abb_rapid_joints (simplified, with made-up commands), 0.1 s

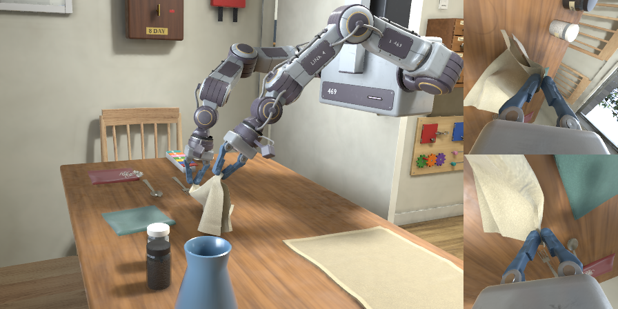R joints 93 12 59 60 60 -7 69, 509 -161 86, 18 -4 -98, 94 -29 19, 1. L joints 121 -20 12 81 9 -1 -79, 548 43 168, 61 -10 -79, 77 -13 62, 2. Torso joints 482. Base. Camera 1071 879 463, -53 -81 -25, -84 54 3
T_ROB_R: MoveAbsJ [92.9,12.5,59.1,60.4,59.6,-7.2,69.3], v10, fine, tool0;
T_ROB_R: g_MoveTo 1.3;
T_ROB_L: MoveAbsJ [120.9,-20.1,12.2,80.9,8.9,-0.5,-79.4], v10, fine, tool0;
T_ROB_L: g_MoveTo 1.8;
Set_torso [482.2];
Set_base [0.0,0.0,0.0];

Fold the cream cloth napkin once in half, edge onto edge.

T_ROB_R: MoveAbsJ [99.6,23.0,60.4,79.3,57.1,7.5,71.3], v800, fine, tool0;
T_ROB_R: g_MoveTo 0.0;
T_ROB_L: MoveAbsJ [119.1,-19.0,13.2,77.5,10.3,-2.2,-81.4], v150, fine, tool0;
T_ROB_L: g_MoveTo 4.2;
Set_base [-0.1,0.1,0.0];
